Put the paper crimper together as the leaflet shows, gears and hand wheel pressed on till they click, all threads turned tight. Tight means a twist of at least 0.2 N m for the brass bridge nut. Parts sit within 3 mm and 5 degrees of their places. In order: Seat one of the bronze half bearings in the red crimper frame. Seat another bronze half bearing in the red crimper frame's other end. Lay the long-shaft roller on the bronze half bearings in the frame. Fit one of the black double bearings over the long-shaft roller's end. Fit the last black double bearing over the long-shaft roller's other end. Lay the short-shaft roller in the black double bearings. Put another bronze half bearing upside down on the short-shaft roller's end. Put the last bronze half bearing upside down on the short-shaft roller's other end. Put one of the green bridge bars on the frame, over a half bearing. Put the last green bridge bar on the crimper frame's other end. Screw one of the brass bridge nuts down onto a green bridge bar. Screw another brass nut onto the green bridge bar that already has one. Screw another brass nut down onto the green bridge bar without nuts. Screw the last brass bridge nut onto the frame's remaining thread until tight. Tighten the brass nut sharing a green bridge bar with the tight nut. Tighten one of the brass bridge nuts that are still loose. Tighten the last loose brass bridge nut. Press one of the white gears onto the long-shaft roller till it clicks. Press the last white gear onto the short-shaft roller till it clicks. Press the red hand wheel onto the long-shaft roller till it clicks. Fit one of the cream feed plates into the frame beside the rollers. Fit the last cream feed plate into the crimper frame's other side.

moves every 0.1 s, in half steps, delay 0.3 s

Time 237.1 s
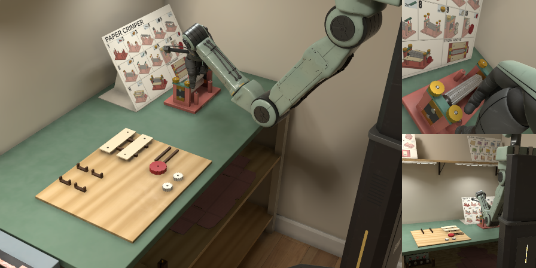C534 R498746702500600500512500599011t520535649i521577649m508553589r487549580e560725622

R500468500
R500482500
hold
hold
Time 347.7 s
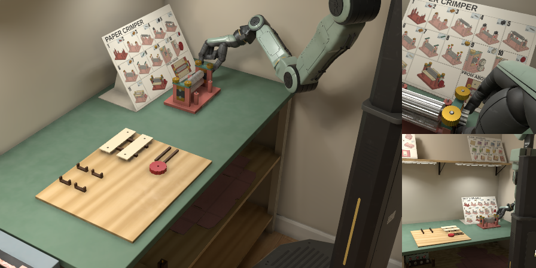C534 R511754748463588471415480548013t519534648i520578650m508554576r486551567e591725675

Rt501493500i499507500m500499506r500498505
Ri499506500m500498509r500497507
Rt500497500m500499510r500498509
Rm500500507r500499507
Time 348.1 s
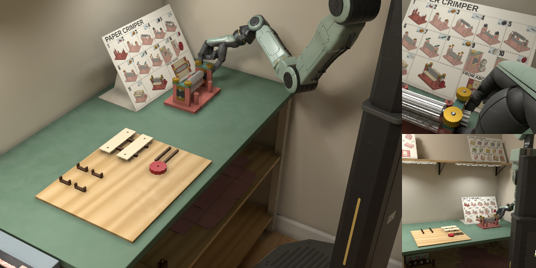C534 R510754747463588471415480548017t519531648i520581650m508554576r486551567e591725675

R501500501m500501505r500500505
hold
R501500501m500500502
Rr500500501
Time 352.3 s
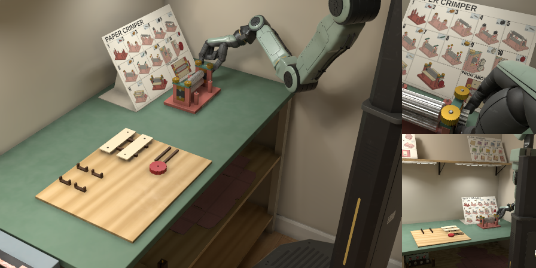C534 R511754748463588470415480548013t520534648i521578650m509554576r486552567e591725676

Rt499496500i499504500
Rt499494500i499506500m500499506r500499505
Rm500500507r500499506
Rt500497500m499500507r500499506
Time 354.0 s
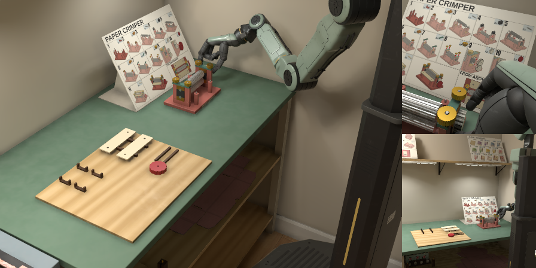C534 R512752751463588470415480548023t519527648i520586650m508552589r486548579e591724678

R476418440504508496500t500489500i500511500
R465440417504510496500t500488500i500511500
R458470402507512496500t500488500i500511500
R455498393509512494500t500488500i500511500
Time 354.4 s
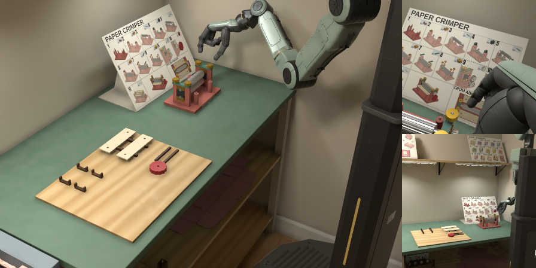C534 R511735746464590474416481551038t519517648i520596650m508553590r486548579e589725676

R452512390507514493500t500489500i500511500
R452520390506514494500t500492500
R454526392506512494500
R455526393507512493500
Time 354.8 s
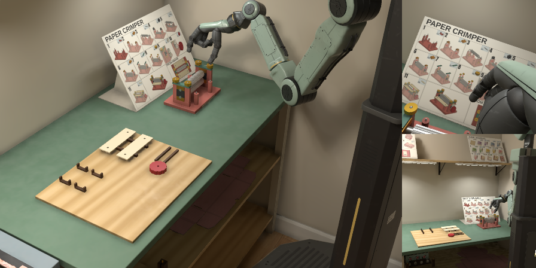C534 R501732724466592484421481559059t519503649i520610650m508553590r486548579e588732659

R457524395507514493500
R457524397507512493500
R457524400506512494500
R458524402506512494500
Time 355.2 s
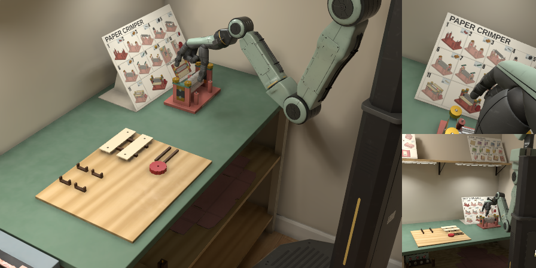C534 R491738700469595493427481566066t519498648i520613650m508553590r486548579e590737642

R458522404507512493500
R456524403506512492500
R457524400504512493500
R457524397504512493500
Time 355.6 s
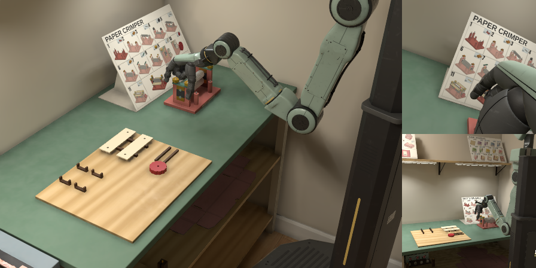C534 R483742681473596500432481571066t519498648i520613650m508553590r486548579e590738634

R455524399506512492500
R455526396504514490500
R452526393503514492500
R452524393503514492500
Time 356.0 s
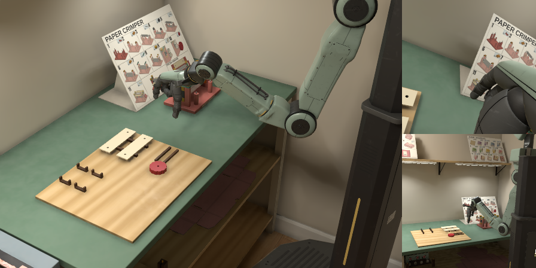C534 R474748659479597507439481577066t519498648i520613650m508553590r486548579e585738628

R458522404504512490500
R463520416503510492500
R471516436501508496500
R481510454501504496500
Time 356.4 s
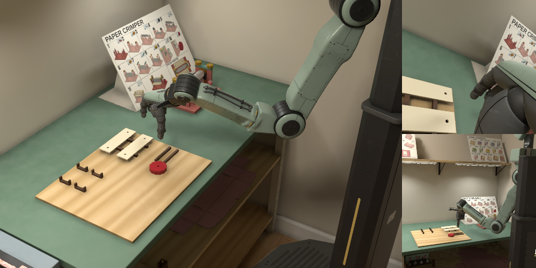C534 R464753636486598512447482583066t519498648i520613650m508553590r486548579e573734620

R491504476500502497500
hold
R500500500
hold
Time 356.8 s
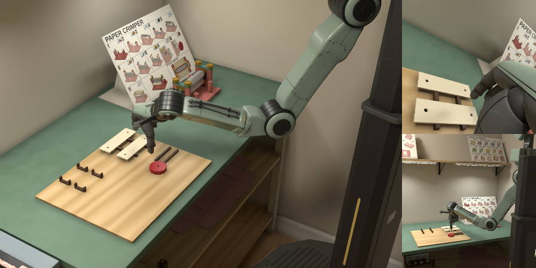C534 R459757623491598516451482585066t519498648i520613650m508553590r486548579e563728612

Rt500502500
R503500494502492493500t500505500i500497500
R504500487506484483500t500509500i500493500
R507500479512474475500t500511500i500490500
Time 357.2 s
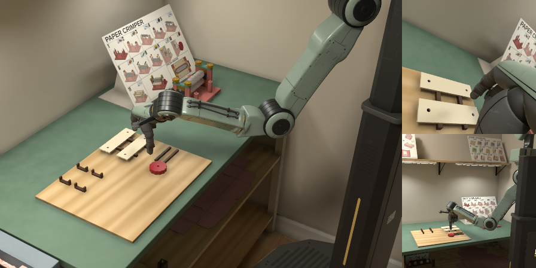C534 R459757623491598515451482585066t519498648i520613650m508553590r486548579e563728612

R512502472519468468500t500511500i500490499
R513502468523464466500t500505500i500491500
R513502465526462467500t500504500i500497500
R518504464529462467500t501500500i500498500
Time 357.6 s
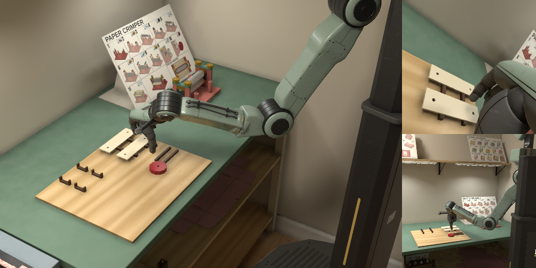C534 R460757620503598522436485576051t519508649i520605650m508553590r486548579e561727611

R519504462533462468500t500505500i500494500m500500499r500500499
R519504462536462471500t500501500i500498500m499500500r500500501
R519504462537462475500t500505500i500496500m500500499r501500500
R522506462539462479500t500499500i500502500m500500501r500500501
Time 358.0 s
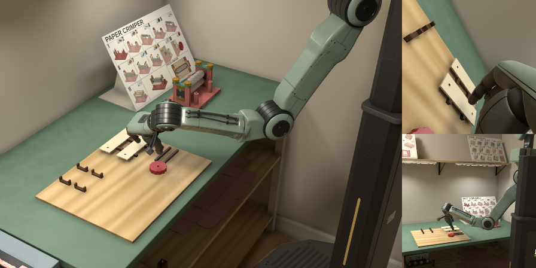C534 R465757612519585549412492547043t520513649i520598650m508553590r486548579e561726605

R523506464541464482500
R522508468540466487500t500498500
R519506471535470494500
R517506478528476495500
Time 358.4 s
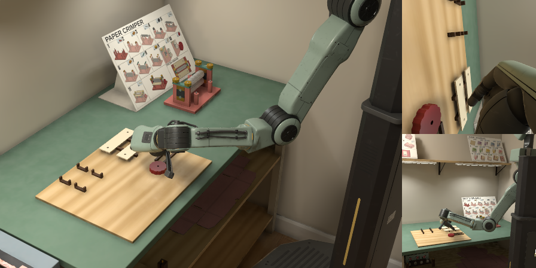C534 R469757606515566573402497522040t520516649i520596650m508553589r487548580e565727601

R513504485520484498500
R507502493510492499500
R501502499
R499500501500500500500
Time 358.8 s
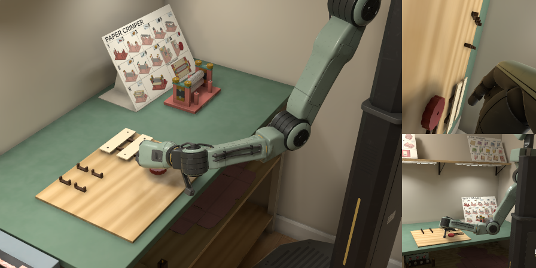C534 R473757600500544590400500500042t520514649i520597650m508553590r486548580e574731599

hold
hold
hold
hold
R501500501
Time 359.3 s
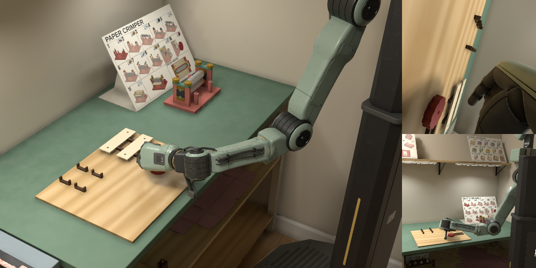C534 R473757600499542591400500499042t520514649i520597650m508553590r486548580e574731600

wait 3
R500518506
R500536508
R500544511
R500546508t500502500i500498500
R500540506t500506500i500495500
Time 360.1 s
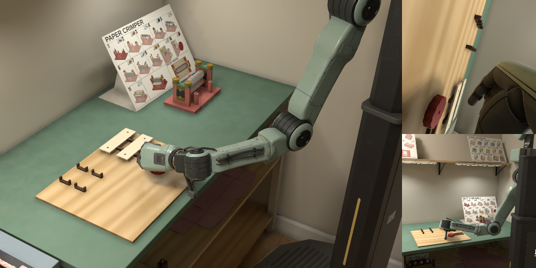C534 R473760601499542591400500499042t520514649i520597650m508553590r486548580e575731600

R499530501t500509500i500492500
R500516500t500511500i500490500
Rt500502500i500497500m500500499
Rt501507499i501493499m500500497r500500498
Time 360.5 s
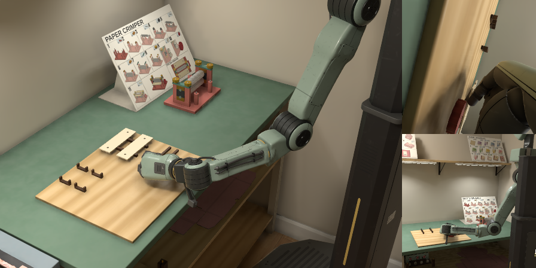C534 R473768603499542591400500499039t520516649i520596650m508553590r486548580e574731600

Rt502513498i502486498m500499496r500500496
Rt502516497i502483497m500500496
Rt501519497i502481497m500500496r500500496
Rm500500496r500500497
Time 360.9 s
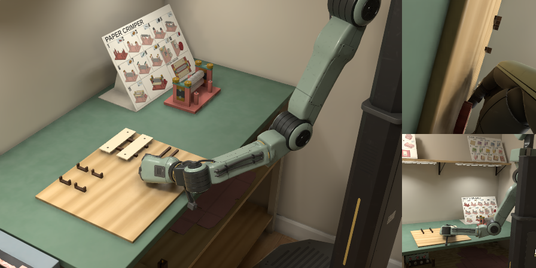C534 R473770603499542591400500499032t519521649i519591650m508553589r486548580e574731600

Ri502481496m500500496r500500497
R500496500t502519497m500500496r500501497
R501472501
R503442509497500500500m500500496r500501497
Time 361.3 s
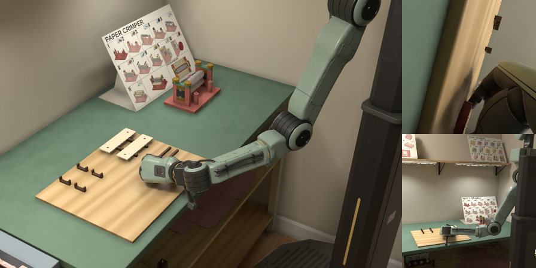C534 R473770603499542591400500499030t519522649i519589650m508552583r486548574e574731600

R507422524494502500500
R511412540490506501500i503483497m500501497r500501497
R513410554486508500500
R514408564483506500500
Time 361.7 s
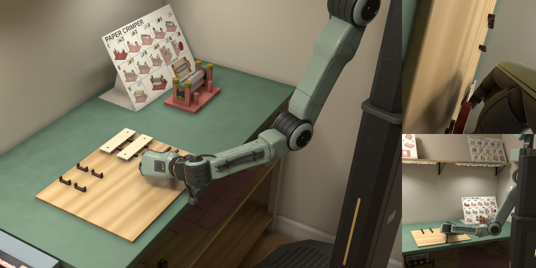C534 R473762604499544590400500499030t519522649i519589650m508553579r486550571e576732603

R520414578479508501500m500501499r500501499
R525428595474510502500
R528444609472512502500
R529464616469512502500
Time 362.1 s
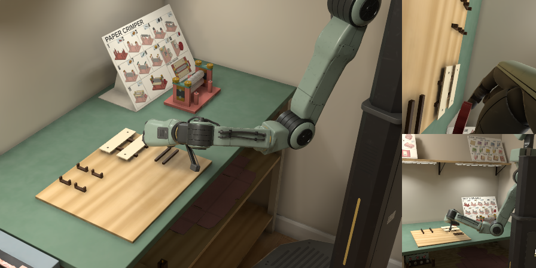C534 R476743616502555583400500503031t519522649i520589650m508554576r486550568e578734609

R530480615469512502500
R529490611472512502500
R528494607473512504500
R527496599474510505500
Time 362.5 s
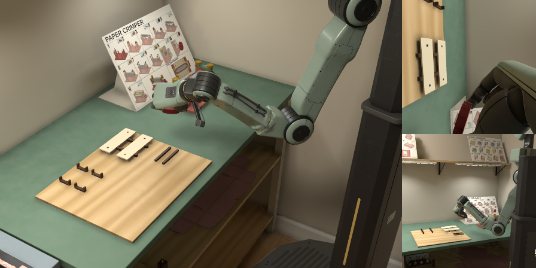C534 R482733636507571570400500510031t519522649i520589650m508554576r486551568e579735616

R527498597474510505500
R527498597474510505500
R525496598474510505500
R527496597474510505500
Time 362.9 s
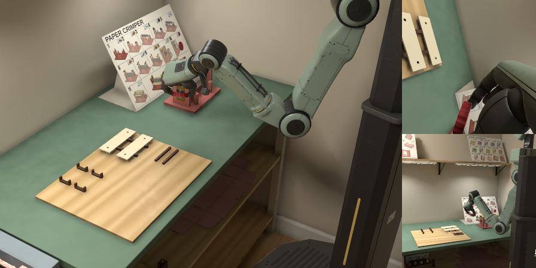C534 R488732659509585552402500517031t519522649i520589650m508554576r486551568e579736626

R527498597474510508500
R527498597474510508500
R528498598474510508500
R528498604476510509500
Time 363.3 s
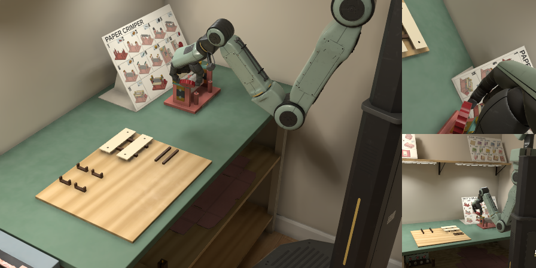C534 R495732683508595530403500525031t519522649i520589650m508554576r486551568e578735639

R531500609473510509500
R533498615470512512500
R536498624469514514500
R536500627469512514500
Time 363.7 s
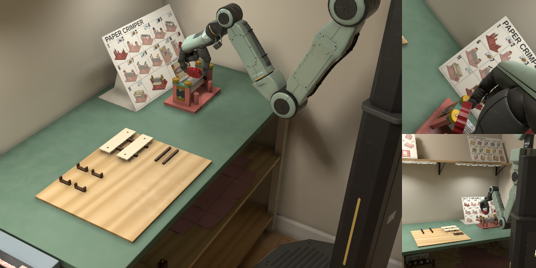C534 R501732704503599510405500532031t519522649i520589650m508554576r486551568e578731654

R537502625469512514500
R535508617471512514500
R532516605477512514500
R527538591481510512500
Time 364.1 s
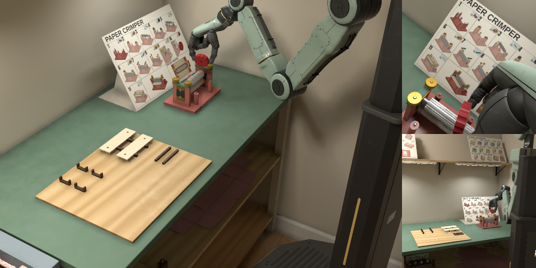C534 R507732727495599488408500540031t519522649i520589650m508554576r486551568e580725669

R520570570484508510500
R513594545490506507500
R505600520
R499590501
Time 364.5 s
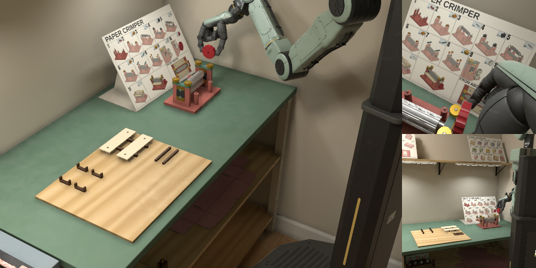C534 R514736750484593468412500547031t519522649i520589650m508554576r486551568e584717685

R494570491
R494544491
R497518494
Rt503520496i501483497
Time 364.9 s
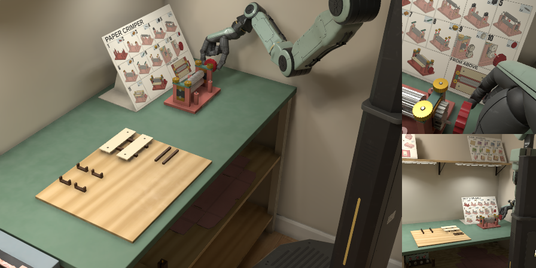C534 R515758756480591463413500549031t519522649i520589650m508554576r486551568e587717686

hold
hold
hold
hold
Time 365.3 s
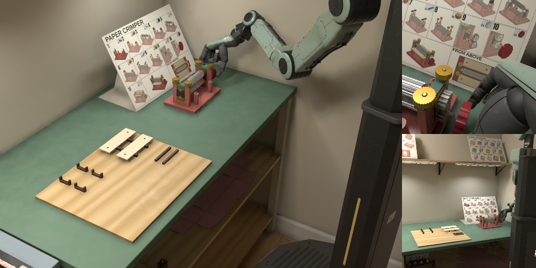C534 R515762755480591465413500549031t519522649i520589650m508554576r486551568e587717685

R499500499
hold
hold
R500500500
Rt501519497i503482497
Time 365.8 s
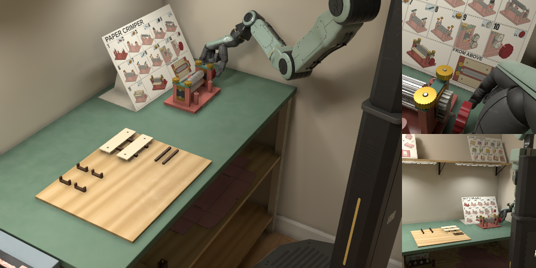C534 R515762755480591465413500549031t521522649i519589650m508554576r486551568e587718685

Rt501521496i503480496
R500500500499498501500t501526494i504476494
R499500499i503475494
R499500499497498500500t502528494i504474494
hold
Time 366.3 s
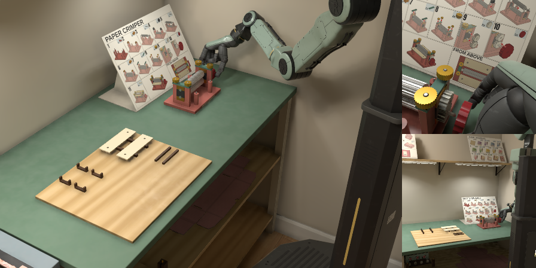C534 R515762755480591465413500549031t520522649i519589650m508554576r486551568e586717685

R499500499500498500500
R499500499500496500500
R499500499499496501500
R499500499
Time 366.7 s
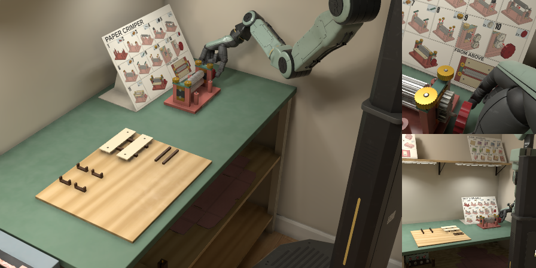C534 R514762755480591463412500548030t520522649i520589650m508554576r486551568e586717686

R497500497
R497500494
R497500494
R497500494
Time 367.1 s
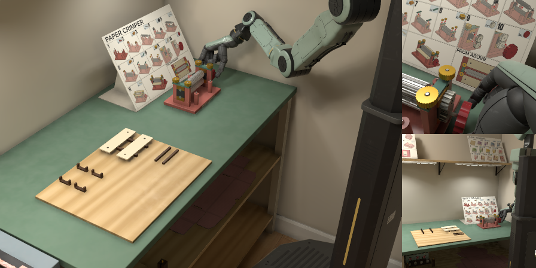C534 R514762754480590462411500546030t520522649i520589650m508554576r486551568e586716686

R497500494
R497500494
hold
hold
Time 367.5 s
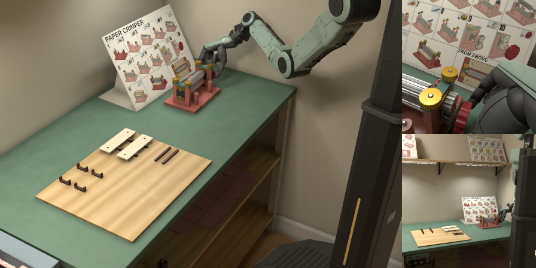C534 R513762753480590462411500546030t520522649i520589650m508554576r486551568e586717685

hold
R500500497
R496500493
R493500490
R495500489500498500500
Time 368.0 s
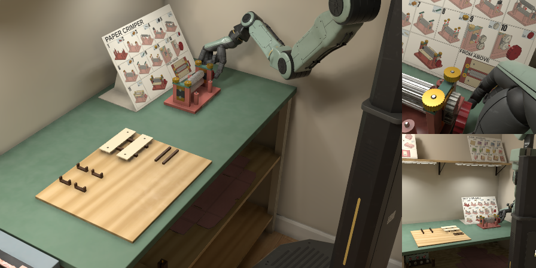C534 R513762752480590462411500546030t520522649i520589650m508554576r486551568e586717685

R497498491
hold
hold
R499500496497500500500t502525495i503476495
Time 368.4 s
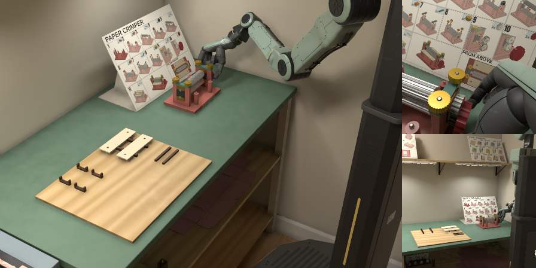C534 R512762751481590462411500545030t520522649i520589650m508554576r486551568e586718684

Rt501511498i501489498
R497500497499498501500t500499500i501500500
Ri501500500
Ri500501500
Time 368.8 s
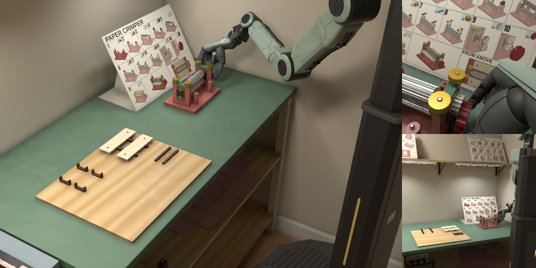C534 R512762751480590461411500546030t520522649i519589650m508554576r486551568e586718684

Rt501500500i500501500
Rt501499500i500502500
Rt501495500i501505500m500499502r500499502
R500500500t500491500i500508500m500499506r500498506
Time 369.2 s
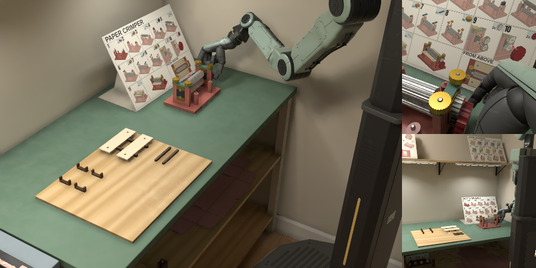C534 R512762750480590461411500545034t519520649i519591650m508554576r486551568e586718684

Rt500493500i500506500m500500507r500499506
Rt500497500m500500507r500499507
R501496501t500501500m500500507r500499506
R506478509m500499506r500499505
R511456514501502499500
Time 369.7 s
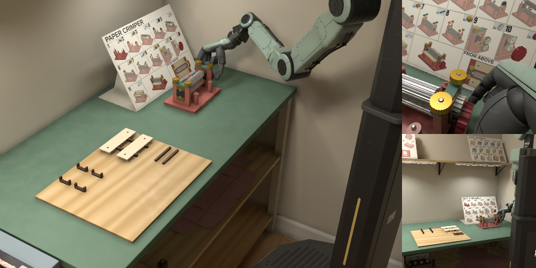C534 R512762750480590461411500545045t520512649i520599650m508554582r486550573e585718684

R515434510m500499502
R518422496m500500501
R524430476
R530448460
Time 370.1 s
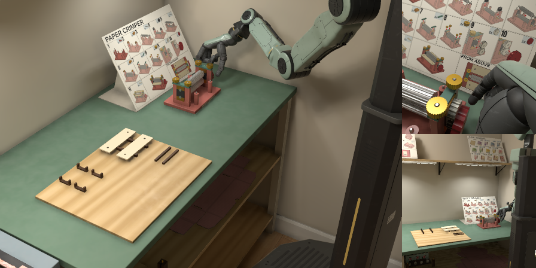C534 R513756752480590462411500546043t520513649i520599650m508553589r486549579e586717686

R529466458
R520478469
R510490485
hold
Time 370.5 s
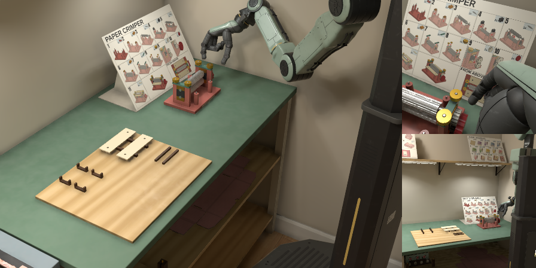C534 R518743748480591462411500546043t520514649i520599650m508553589r486549579e588719683

hold
hold
hold
hold
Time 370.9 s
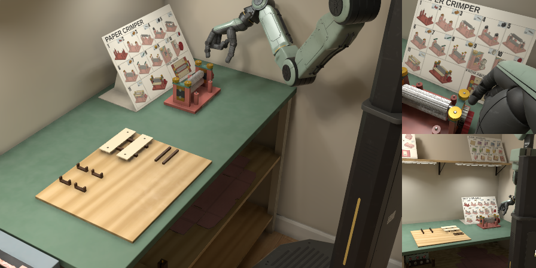C534 R521740744480590462411500546043t520514649i520599650m508553589r486549579e590721681

R500498500e499510504
Re497518508
Re496522510
Re497524511
Re496526513
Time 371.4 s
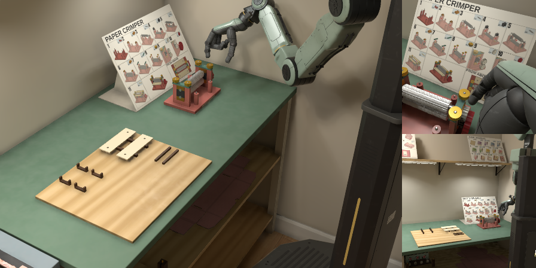C534 R521740744480590462411500546043t520514649i520599650m508553589r486549579e589722681

Re496526513
R500500500e496524513
Re496522513
R500500500e496516510
